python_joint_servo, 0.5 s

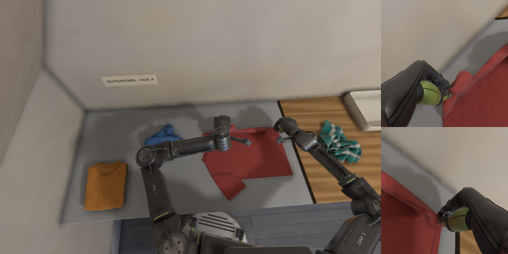R joints 91 41 -97 83 58 -39 44, 665 -173 47, 25 8 -96, 93 27 26, 0, tips 15 41 125, 21 53 126, 4 51 126, -12 47 122, -27 49 109. L joints 84 37 -76 108 41 -84 70, 568 114 110, 24 0 -97, -97 -2 -24, 0, tips 15 -39 125, 22 -51 126, 5 -48 126, -12 -47 122, -27 -49 109. Torso joints 263. Base. Camera 121 188 920, 45 10 -89, 22 -98 0
right.servo_j([1.589, 0.713, -1.701, 1.457, 1.012, -0.681, 0.769])
right.gripper.move(0.000)
right.move_thumb(0.015, 0.041, 0.125)
right.move_index(0.021, 0.053, 0.126)
right.move_middle(0.004, 0.051, 0.126)
right.move_ring(-0.012, 0.047, 0.122)
right.move_little(-0.027, 0.049, 0.109)
left.servo_j([1.471, 0.638, -1.332, 1.891, 0.713, -1.458, 1.223])
left.gripper.move(0.000)
left.move_thumb(0.015, -0.039, 0.125)
left.move_index(0.022, -0.051, 0.126)
left.move_middle(0.005, -0.048, 0.126)
left.move_ring(-0.012, -0.047, 0.122)
left.move_little(-0.027, -0.049, 0.109)
torso.move(0.263)
base.move(0.000, 0.000, 0.000)

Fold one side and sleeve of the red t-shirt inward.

right.servo_j([1.498, 0.807, -1.638, 1.604, 0.707, -0.630, 0.983])
right.move_thumb(0.020, 0.076, 0.106)
right.move_index(0.019, 0.031, 0.116)
right.move_middle(0.005, 0.041, 0.120)
right.move_little(-0.027, 0.050, 0.109)
left.servo_j([1.407, 0.654, -1.370, 2.076, 0.556, -1.543, 1.368])
left.move_thumb(0.020, -0.075, 0.106)
left.move_index(0.018, -0.029, 0.115)
left.move_middle(0.005, -0.038, 0.120)
